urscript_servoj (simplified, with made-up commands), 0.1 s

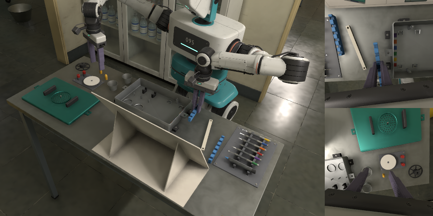R joints 131 51 -120 97 -65 91 -134, 456 -293 986, 0 0 -100, -12 -99 0, 70. L joints 131 52 -115 137 -67 79 -87, 295 190 920, 0 0 -100, 28 -96 0, 11. Torso joints 277. Base. Camera 1078 686 1714, -56 -50 -66, -70 72 5
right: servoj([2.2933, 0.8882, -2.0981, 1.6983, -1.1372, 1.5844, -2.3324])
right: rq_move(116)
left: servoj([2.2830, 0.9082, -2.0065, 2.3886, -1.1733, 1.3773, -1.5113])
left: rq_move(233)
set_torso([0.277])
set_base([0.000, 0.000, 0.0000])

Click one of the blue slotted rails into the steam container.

right: servoj([2.2916, 0.8885, -2.0989, 1.6990, -1.1384, 1.5821, -2.3324])
left: servoj([2.3023, 0.7797, -1.9441, 2.2632, -1.0741, 1.3941, -1.5517])
left: rq_move(255)
set_torso([0.278])
set_base([0.000, 0.000, 0.0004])
